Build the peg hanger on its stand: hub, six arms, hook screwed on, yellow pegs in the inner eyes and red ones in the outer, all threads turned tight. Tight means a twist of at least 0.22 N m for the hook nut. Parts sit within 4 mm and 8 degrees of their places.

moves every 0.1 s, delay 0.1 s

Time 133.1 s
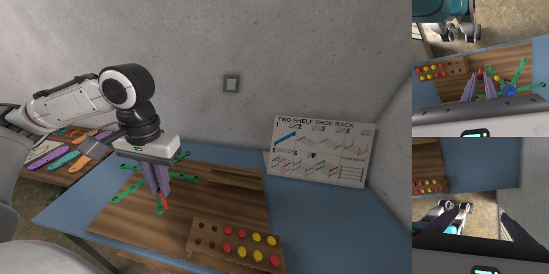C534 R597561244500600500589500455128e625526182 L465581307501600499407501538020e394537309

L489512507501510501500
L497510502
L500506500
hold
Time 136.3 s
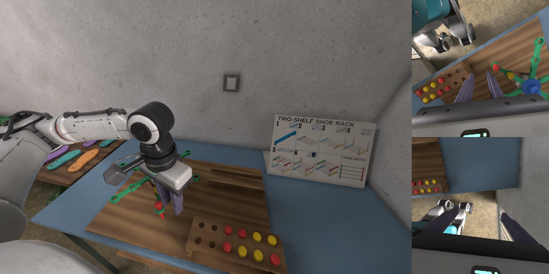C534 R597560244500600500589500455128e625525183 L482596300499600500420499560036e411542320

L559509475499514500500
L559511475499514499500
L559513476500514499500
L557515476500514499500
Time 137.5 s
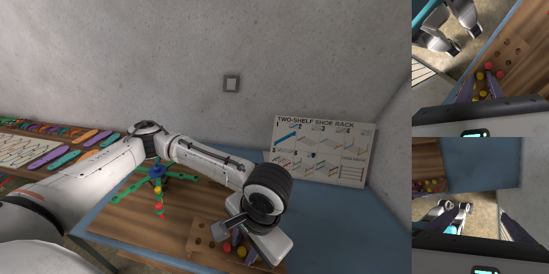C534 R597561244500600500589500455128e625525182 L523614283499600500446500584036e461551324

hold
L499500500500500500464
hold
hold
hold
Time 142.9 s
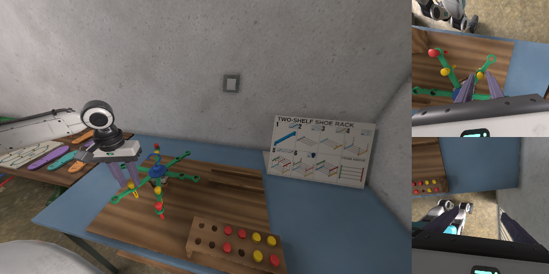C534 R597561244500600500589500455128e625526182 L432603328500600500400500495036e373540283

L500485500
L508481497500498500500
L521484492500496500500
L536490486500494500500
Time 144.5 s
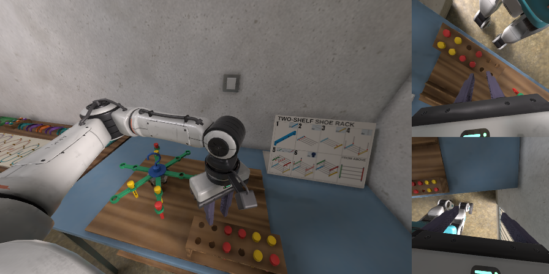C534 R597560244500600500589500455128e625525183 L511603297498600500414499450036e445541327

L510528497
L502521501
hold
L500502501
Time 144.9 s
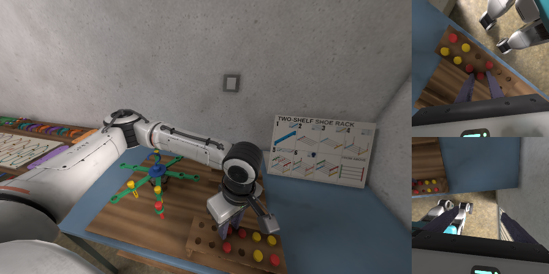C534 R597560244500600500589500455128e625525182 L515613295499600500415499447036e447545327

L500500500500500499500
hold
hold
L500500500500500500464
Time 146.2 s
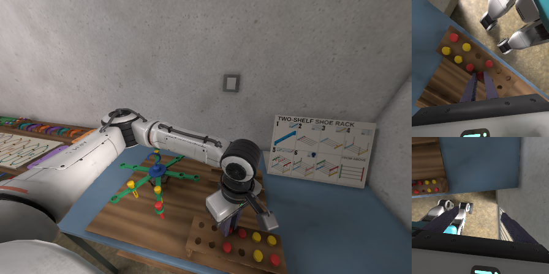C534 R597560244500600500589500455128e625525182 L515607296500600500415500447020e447541327

L498448500500498501500
L495456501500495501500e497475499
L483465504500492500500e482480499
L465472509500487500500e464486498
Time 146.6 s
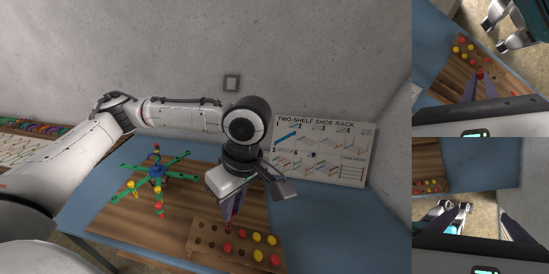C534 R597561244500600500589500455128e625525182 L513587296500600500418500442020e444531326

L450479512500483500500e448492495
L442486513499481501500e438497490
L439492514499481501500e434501483
L437495514500481501500
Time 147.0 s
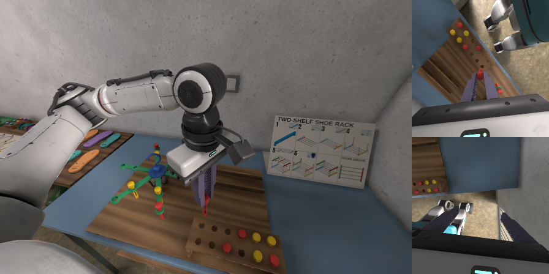C534 R597561244500600500589500455128e625525182 L491579301501600500436500423020e417530322

L436497514500480501500
L436499514500480502500
L436501514500481502500
L436502515500481501500
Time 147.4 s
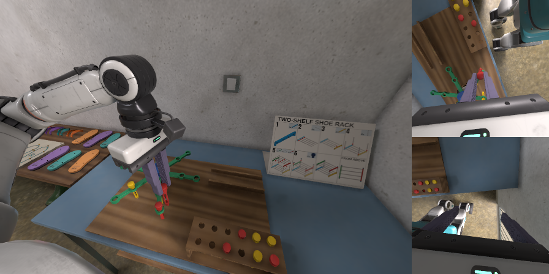C534 R597561244500600500589500455128e625526182 L464578307501600500461500408020e389535305

L436502515500480501500
L437503515500480501500
L440506514500482502500
L447509512500484501500e480509457
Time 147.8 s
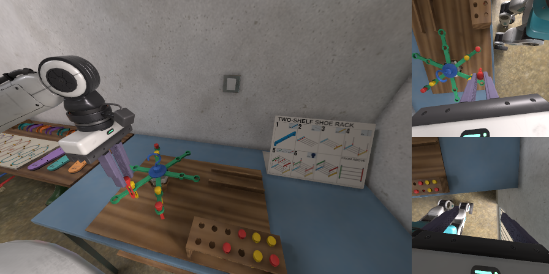C534 R597561244500600500589500455128e625526182 L436579314501600500490500401020e372540281

L461511509500488501500e487507469
L478512505500493501500e494504483
L492511503500497501500
L498509501501499501500
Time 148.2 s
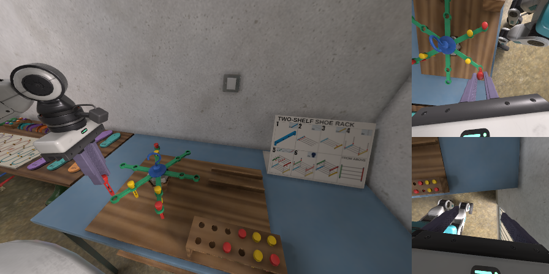C534 R597560244500600500589500455128e625525182 L422583317500600499505499400020e368541272

L500505500
hold
hold
L500504501
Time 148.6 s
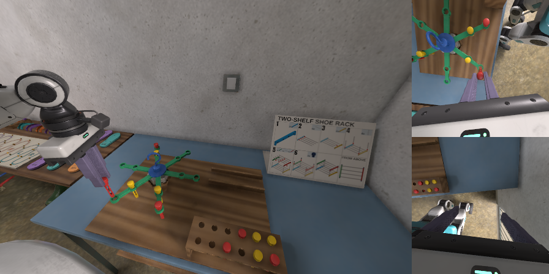C534 R597560244500600500589500455128e625525182 L422584317500600500505500400020e368541271

L499508501
L499517500
L499526500
L500530500
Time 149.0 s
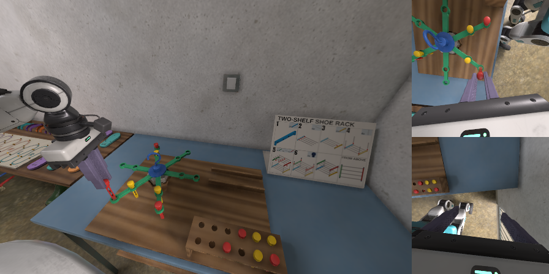C534 R597560244500600500589500455128e625525182 L422592317500600500505500400020e367541269

L500529500
L500522500
Re501500500 L500514500e499503498
L500507500
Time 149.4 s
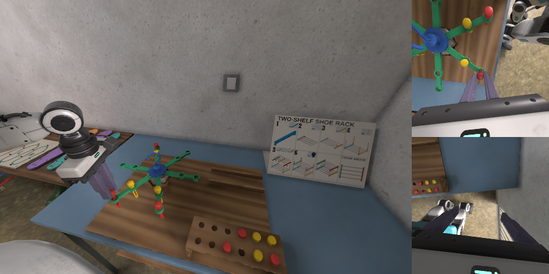C534 R597560244500600500589500455128e625525183 L422601317500600500506500400020e367541267

hold
hold
hold
L500499499500500500516
hold
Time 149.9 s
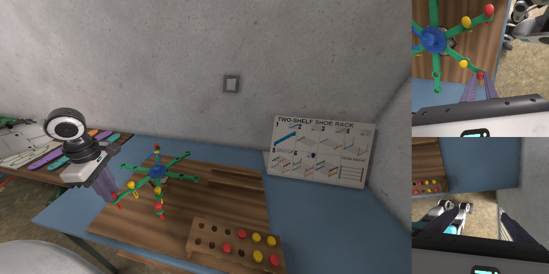C534 R597561244500600500589500455128e625526182 L422603317500600500505500400020e367542266

hold
hold
hold
hold
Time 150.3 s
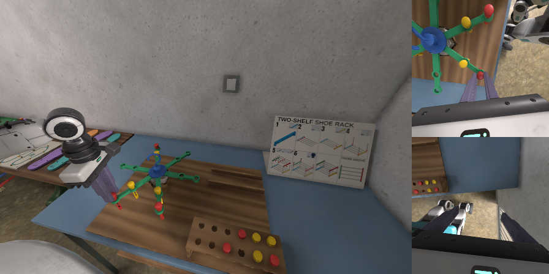C534 R597561244500600500589500455128e625526183 L422603317500600500505500400036e367542266

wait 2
L500499501
L500491501
L502483500
L514485497499498500500
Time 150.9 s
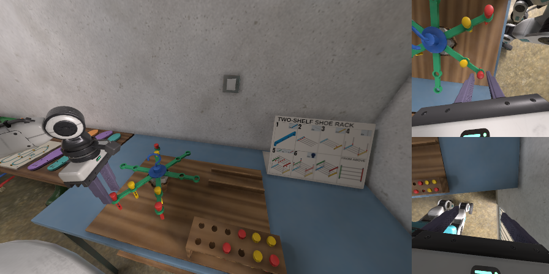C534 R597561244500600500589500455128e625526183 L422600317500600500505500400036e367542267

L528491494499496500500
L545495490500494500500
L558497487500493500500
L565498485500492500500
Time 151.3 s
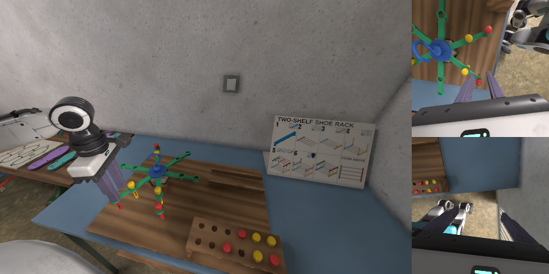C534 R597561244500600500589500455128e625526183 L441596313499600500514500401036e373540284

L566499485500492499500
L567500485499492499500
L567500485499492499500e562493558
L567500485500491499500e566489549
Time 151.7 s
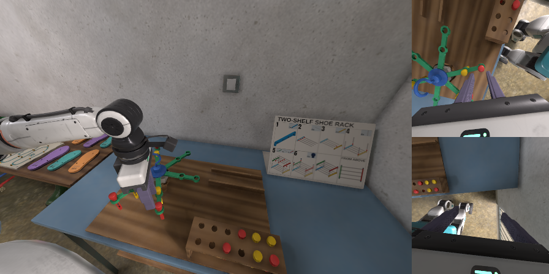C534 R597561244500600500589500455128e625526183 L466596307499600500524500403036e396538311

L567500485500491499500
L566501485500492499500
L567502486500492499500
L567504486499491499500
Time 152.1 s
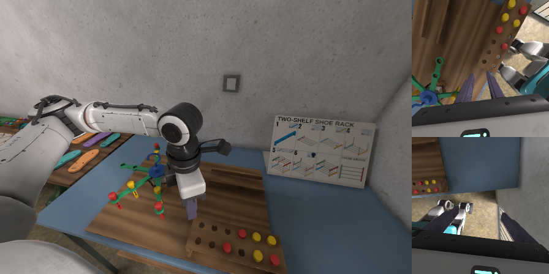C534 R597560244500600500589500455128e625526183 L498596299498600500538501407036e429535325

L567506486499491498500
L565511486500492498500e567500497
L561517487501492499500e560503493
L548523491501493499500e545510492
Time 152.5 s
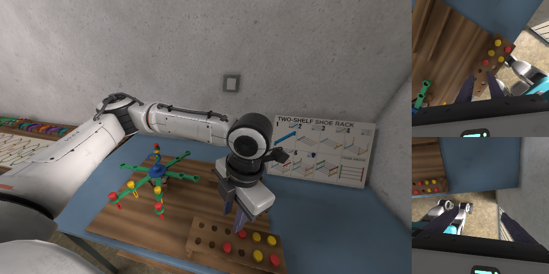C534 R597561244500600500589500455128e625526183 L523600293499600499548500412036e459535325

L532528495500494499500e529514493
L515529499
L505526501
L501515502
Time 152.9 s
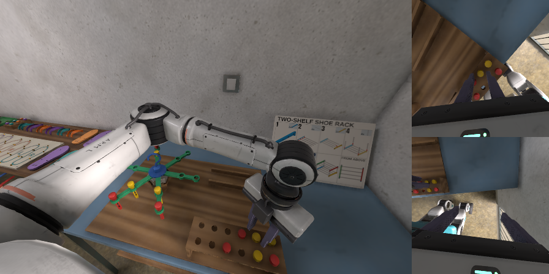C534 R597561244500600500589500455128e625526183 L535611291498600500554500416036e468541323

L500505501500500499500
hold
hold
L500500500500500500464
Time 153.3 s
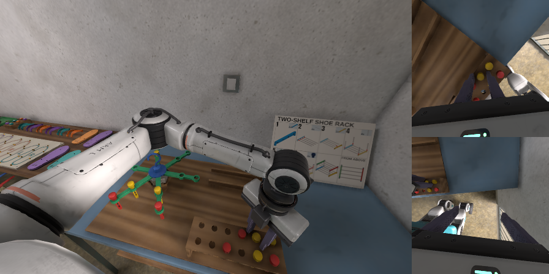C534 R597561244500600500589500455128e625526183 L535614291499600500554500416036e467542323

hold
hold
hold
hold
hold
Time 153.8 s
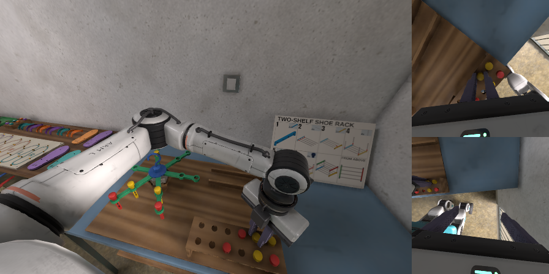C534 R597561244500600500589500455128e625526183 L535614291499600500554500416020e467542323

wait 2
L500492501
L500478501
L500463500
L500451500500500500500
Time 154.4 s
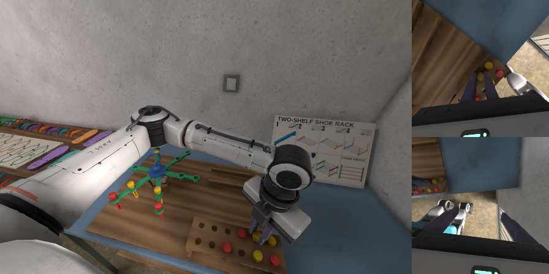C534 R597561244500600500589500455128e625526183 L535607291500600500554500416020e467538323

L499453501500499500500
L497466502500498500500e496480499
L489478511500495500500e487486502
L477484526500490501500e472491506
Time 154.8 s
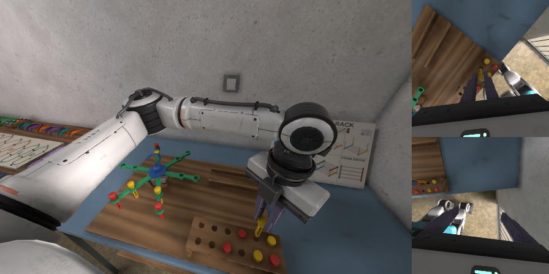C534 R597561244500600500589500455128e625526183 L534589292500600500556500417020e464529323

L466487538500485500500
L459489546500481500500
L455491549500480501500
L454493550500480501500
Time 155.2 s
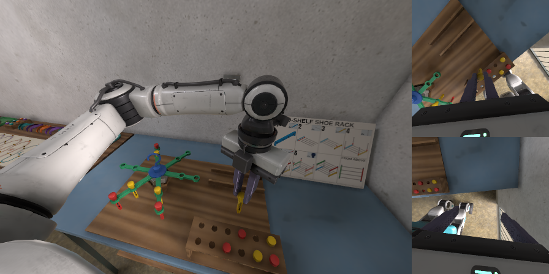C534 R597561244500600500589500455128e625526183 L518584310501600500574499433020e443529326

L455494550500481501500
L455495551500481501500e458501494
L454496551501480501500e462500492
L454496550501480501500e466501491
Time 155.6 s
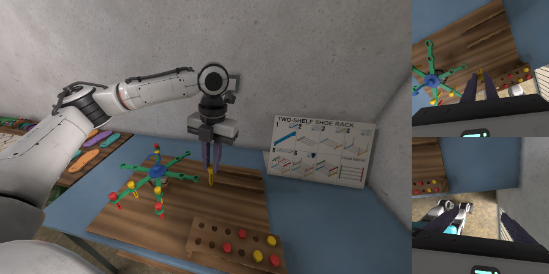C534 R597561244500600500589500455128e625526183 L498581332500600499591499458020e423530324

L455496550501480500500e471501491
L455498551501480500500
L457501548501482501500
L460504544501483501500
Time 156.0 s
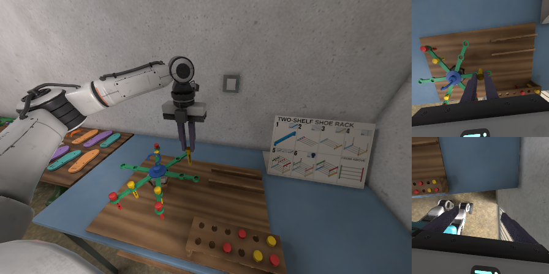C534 R597561244500600500589500455128e625526183 L476580357500600499600499490020e413531320

L470507533501487501500
L484511518501492501500
L494511508
L499508502500499500500
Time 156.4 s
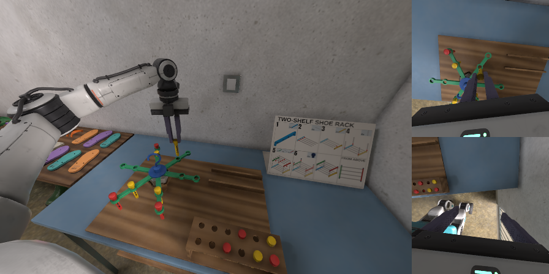C534 R597561244500600500589500455128e625526183 L467584366500600500600500504020e411533320

L501505500
hold
hold
hold
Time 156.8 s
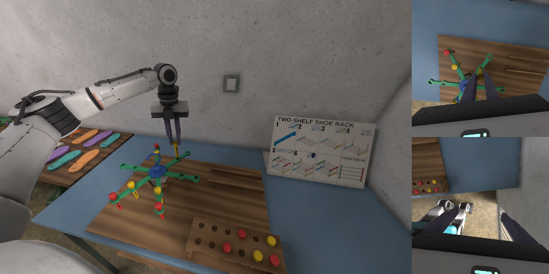C534 R597561244500600500589500455128e625526183 L467586367500600500600500505020e411534320

hold
L501503500
L501508500
L501518499
L500526500e497505499
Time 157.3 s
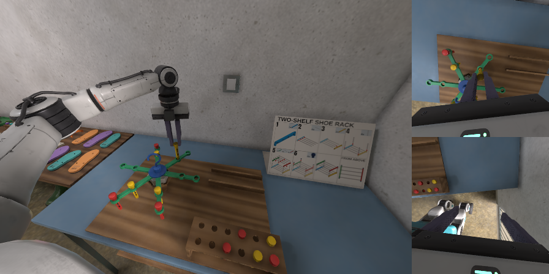C534 R597561244500600500589500455128e625526183 L467590366500600499600500504020e411535320

Re499498498 L500530500e496507499
L500529500
L499522500
L500514500
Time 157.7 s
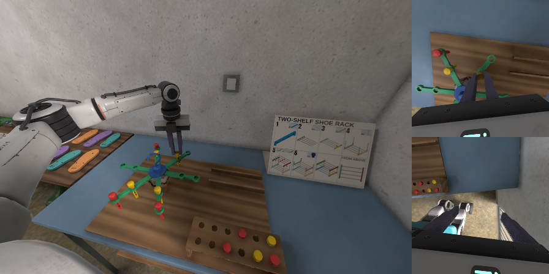C534 R597560244500600500589500455128e625525182 L467601366500600499600500505020e409538319

L500507500
hold
hold
L500500500500500500516
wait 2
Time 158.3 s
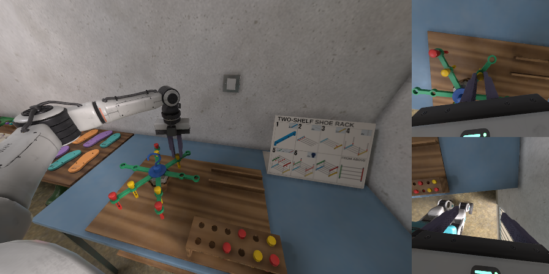C534 R597561244500600500589500455128e625525182 L467603366500600500600500504020e409539319

hold
hold
hold
L500499500
L500491500
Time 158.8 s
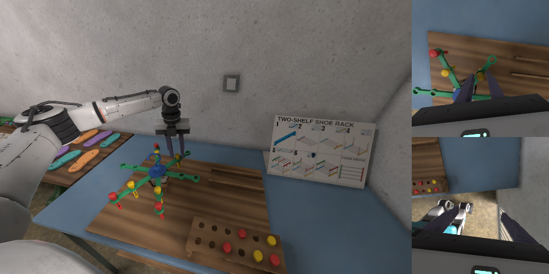C534 R597561244500600500589500455128e625525182 L467603366500600500600500505036e409539319

L501482498500501500500
L506483491500504500500
L512488480500508500500
L520494465500513500500
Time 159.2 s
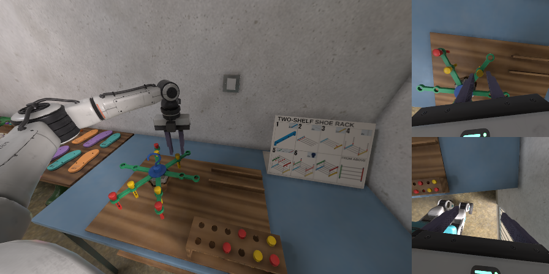C534 R597561244500600500589500455128e625525182 L469597364500600500600500500036e409537319

L527498452500518500500
L531502445500520500500e505496502
L532505444499520500500
L532506444499520500500
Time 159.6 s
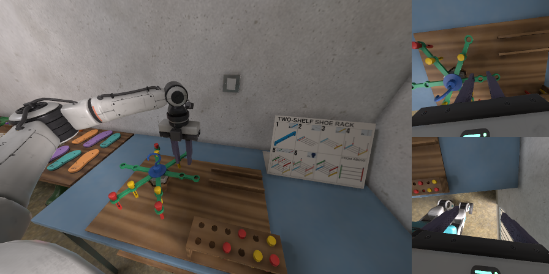C534 R597561244500600500589500455128e625525182 L481596343500600501596501474036e411536320

L532507443499520500500
L532507443499520500500
L532507444499521500500
L532508444499521499500
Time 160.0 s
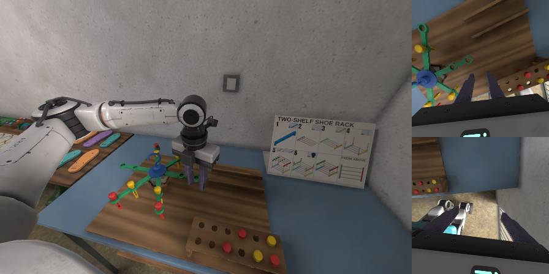C534 R597561244500600500589500455128e625525182 L495599318499600501584501445036e423537324

L532510444499520499500e543501509
L531512446499519500500e548501507
L528513451499518500500e548503503
L520515464499514500500
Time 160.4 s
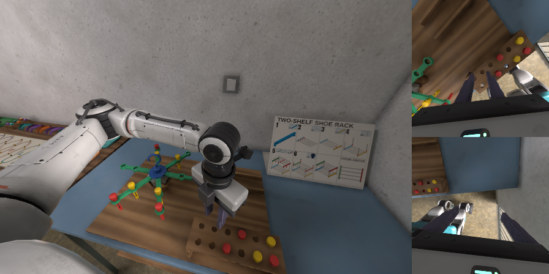C534 R597561244500600500589500455128e625526182 L508605294499600500563501423036e444539327

L512515479499509499500
L506518490499505499500
L501520497
L500513500
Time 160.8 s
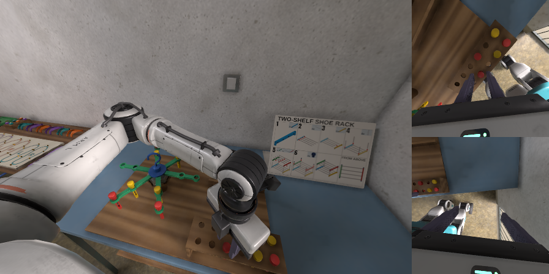C534 R597560244500600500589500455128e625525182 L513611285499600500553500415036e451542326

hold
hold
hold
L500500501500500500464
hold
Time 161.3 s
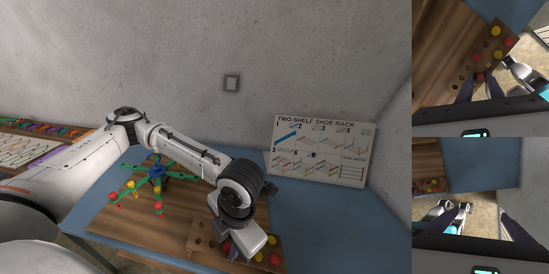C534 R597560244500600500589500455128e625525182 L513613285500600500553500415036e450543326

hold
hold
hold
hold
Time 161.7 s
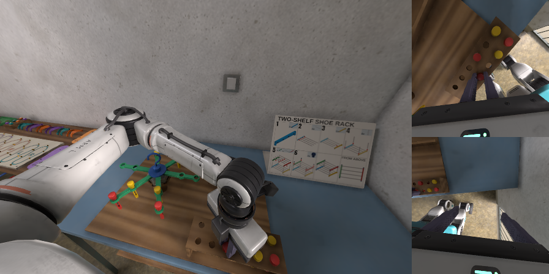C534 R597560244500600500589500455128e625525182 L513613285500600500553500415020e450543326

L500492500
L500478500
L500464500
L500452500
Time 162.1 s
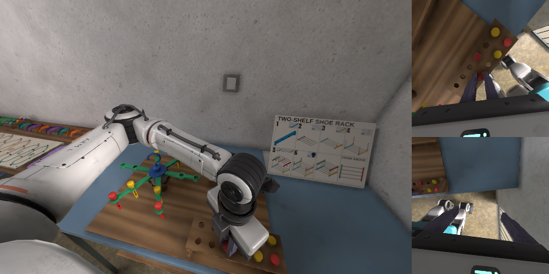C534 R597560244500600500589500455128e625525182 L513607285500600500553500415020e450538326

L500453501500499500500
L499465502500498500500
L495477513500495501500
L488483531500490501500
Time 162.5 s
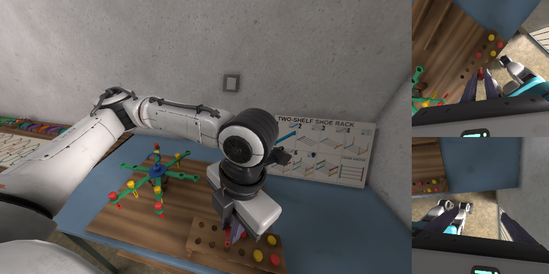C534 R597560244500600500589500455128e625525182 L512589287500600500555500417020e448530326

L482487546500485500500
L478490556500482500500e458498498
L476492561500480500500
L476493562501480500500
